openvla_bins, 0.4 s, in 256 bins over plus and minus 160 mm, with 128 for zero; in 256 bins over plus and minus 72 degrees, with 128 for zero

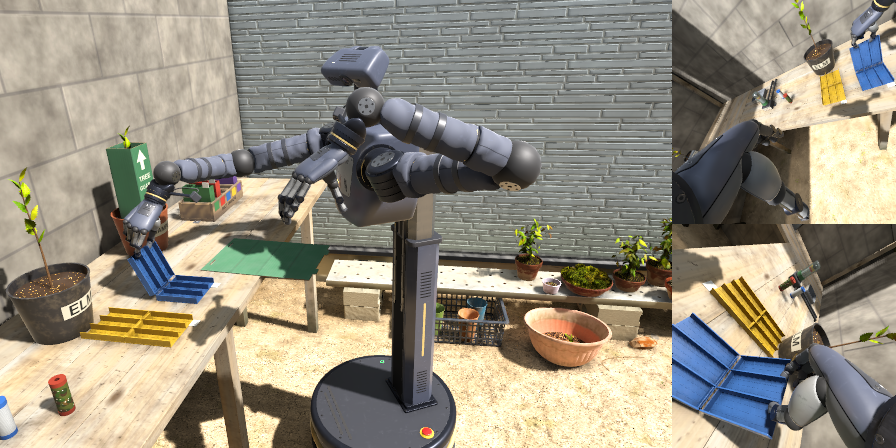R -537 71 1322, -30 85 43, -19 39 -90, 24, tips 16 18 124, 15 70 125, 7 43 71, -10 41 63, -22 39 57. L -43 -26 940, 4 92 39, 95 -15 26, 96, tips 15 12 123, 21 -106 124, 4 -106 125, -13 -107 122, -28 -104 102. Base. Camera 688, -4 -92 -39

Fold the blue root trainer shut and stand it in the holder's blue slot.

161 123 119 137 111 169 53 128 128 128 128 128 128 128 128 128 128 128 128 128 128 128 128 128 128 128 128 128 255 128 128 128 128 128 128 128 128 128 128 128 128 128 128 128 128 128 128
